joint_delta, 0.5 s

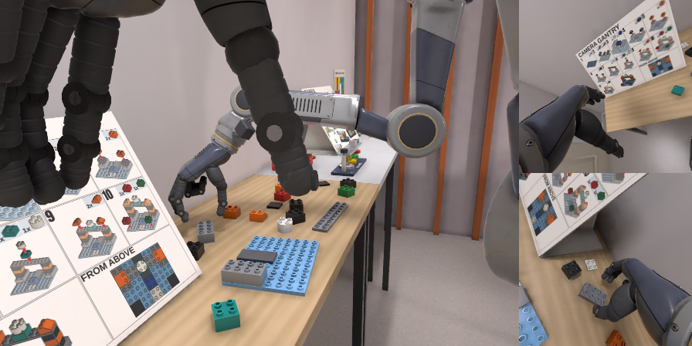R joints -17 15 20 84 12 -64 -27, 528 -143 53, 0 0 -100, 93 38 0, 55, tips 15 12 124, 24 81 125, 6 82 125, -10 40 66, -21 39 60. L joints 37 14 -1 135 24 -115 -20, 349 311 259, 0 0 -100, -100 0 0, 96, tips 15 12 123, 21 -106 124, 4 -106 125, -13 -107 122, -28 -104 102. Torso joints 697. Base. Camera 276 452 296, 21 -94 -26, -98 -20 -5

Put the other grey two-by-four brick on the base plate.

R499487498475507536493490t500505500i500495500m500495500r500500500l500500500 B500500500
